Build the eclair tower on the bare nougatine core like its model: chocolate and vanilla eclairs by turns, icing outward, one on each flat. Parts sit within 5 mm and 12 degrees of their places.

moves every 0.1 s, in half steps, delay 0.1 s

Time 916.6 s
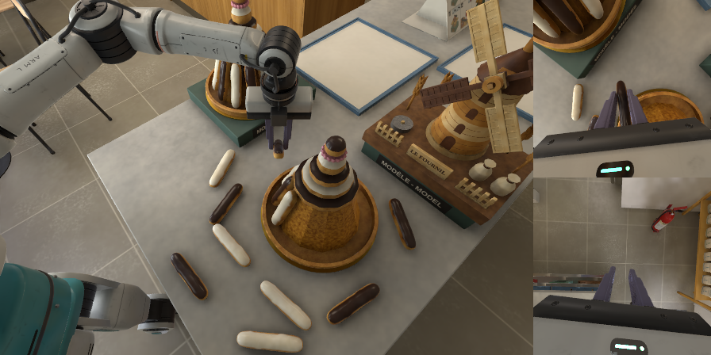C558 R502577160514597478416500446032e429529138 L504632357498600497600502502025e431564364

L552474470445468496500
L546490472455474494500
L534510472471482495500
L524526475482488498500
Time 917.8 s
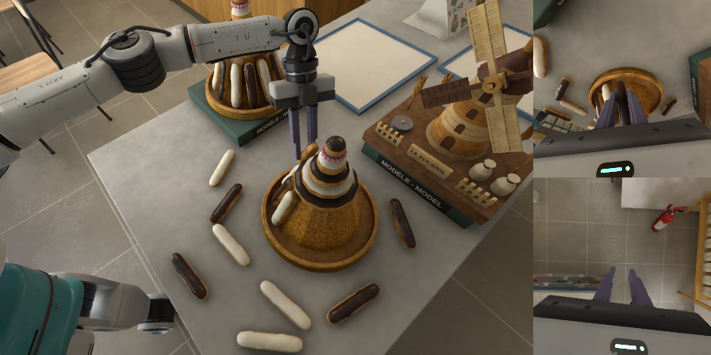C558 R502577160514597478416500446032e429529138 L516633346507589455597505525025e439572357

L506536479
L505530482
L502522489
L503512493
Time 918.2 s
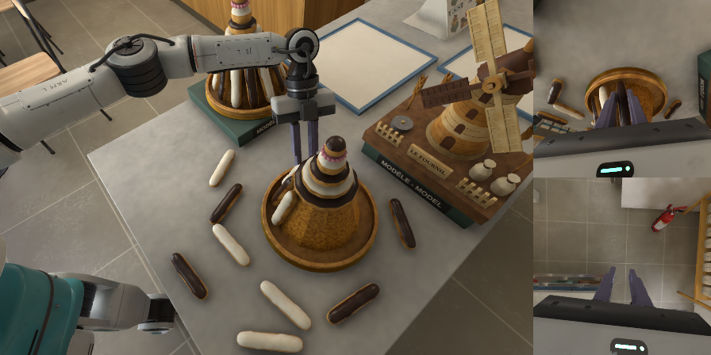C558 R502577160514597478416500446032e429529138 L517639343507589455597505525025e439575357

L502506496
L501504497502500499510
L500502500502500499507
L498500501500500500500
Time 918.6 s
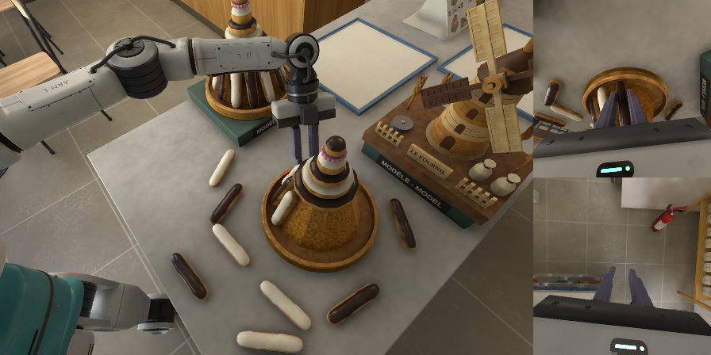C558 R502577160514597478416500446032e429529138 L517640342508589455597504525025e439575357

hold
hold
hold
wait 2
L497486509
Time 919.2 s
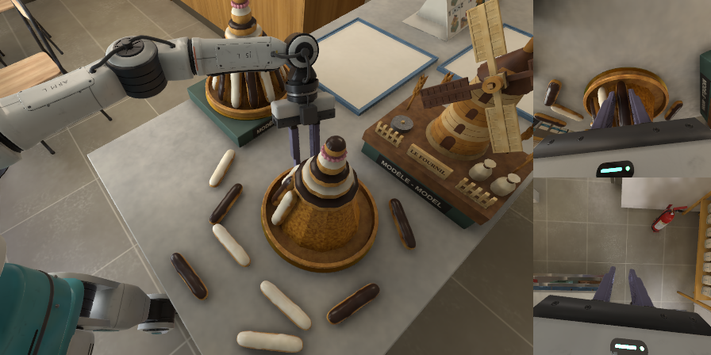C558 R502577160514597478416500446032e429529138 L517640342508589455597504525032e439575357

L494468521
L485450532502506499500
L474444537503518498500
L456462527509540496500
